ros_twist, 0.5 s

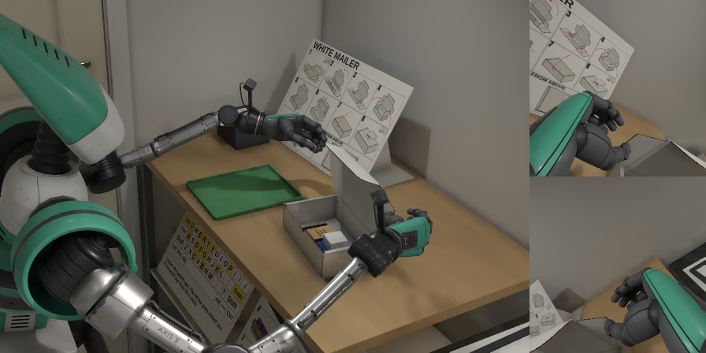R 740 -177 991, 32 91 -26, 94 -34 -1, 28, tips 15 25 124, 21 68 126, 4 68 125, -12 68 121, -27 71 109. L 738 191 987, 34 -90 -26, -93 -36 0, 27, tips 15 -26 124, 21 -68 125, 4 -68 125, -13 -68 121, -28 -71 110. Base. Camera -95 -1323 1834, 37 80 -48, 91 -41 2

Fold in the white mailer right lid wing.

right_twist: {linear: {x: -0.011, y: 0.065, z: 0.001}, angular: {x: 0.00, y: 0.00, z: -0.11}}
right_gripper: {position: 0.024}
right_thumb: {thumb_x: 0.000, thumb_y: 0.003, thumb_z: -0.001}
right_index: {index_x: 0.000, index_y: 0.001, index_z: -0.001}
right_middle: {middle_x: 0.000, middle_y: -0.003, middle_z: 0.000}
right_ring: {ring_x: 0.000, ring_y: 0.000, ring_z: 0.000}
right_little: {little_x: 0.000, little_y: 0.000, little_z: 0.000}
left_twist: {linear: {x: 0.017, y: -0.085, z: 0.000}, angular: {x: 0.00, y: 0.00, z: -0.15}}
left_gripper: {position: 0.023}
left_thumb: {thumb_x: 0.000, thumb_y: -0.007, thumb_z: 0.000}
left_index: {index_x: 0.000, index_y: 0.004, index_z: 0.000}
left_middle: {middle_x: 0.000, middle_y: 0.002, middle_z: 0.000}
left_ring: {ring_x: 0.000, ring_y: 0.000, ring_z: 0.000}
left_little: {little_x: 0.000, little_y: 0.000, little_z: 0.000}
cmd_vel: {linear: {x: 0.000, y: 0.000}, angular: {z: 0.000}}
